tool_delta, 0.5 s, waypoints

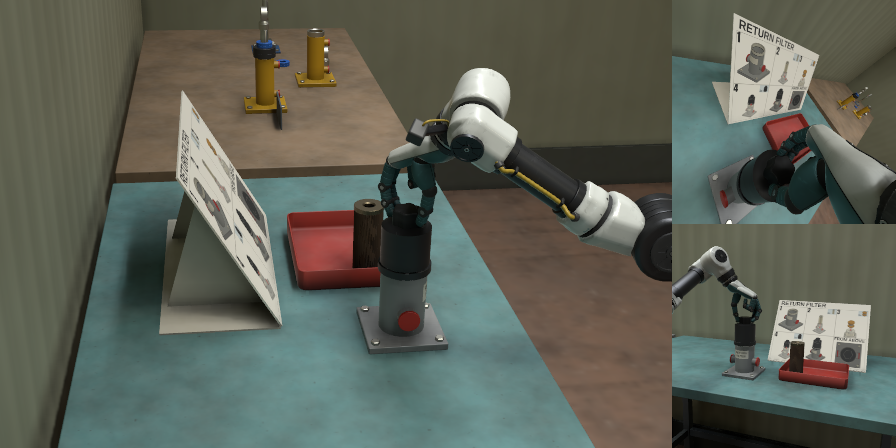R 118 575 1253, -1 100 0, -67 0 74, 37, tips 15 20 124, 24 73 125, 7 73 125, -10 43 56, -22 42 51. Base. Camera 783, 1 43 90, 100 -2 0

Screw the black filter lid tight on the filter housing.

R501500499500499607485t505535488i498482495m499483494r500500500l500500500 B500500500
